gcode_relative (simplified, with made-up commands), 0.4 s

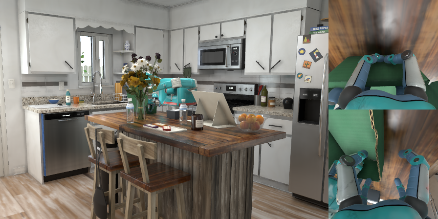R 378 49 1005, 20 23 -95, -73 69 1, 88, tips 0 -51 124, 51 0 123, 0 51 123, -53 0 124. L 484 98 960, 0 -1 -100, 74 68 0, 18, tips 0 11 113, 6 0 120, 0 -20 119, -18 0 118. Base. Camera 2311 2411 1340, -65 -75 -12, -75 66 0

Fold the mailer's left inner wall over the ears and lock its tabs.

T1 G91 G1 X-0.3 Y3.1 Z12.3 A0.0 B0.0 C0.0 S88.6
T1 M100 (ring) -8.6 0.0 -1.0
T2 G91 G1 X0.0 Y0.0 Z0.0 A0.0 B0.0 C0.0 S2.8
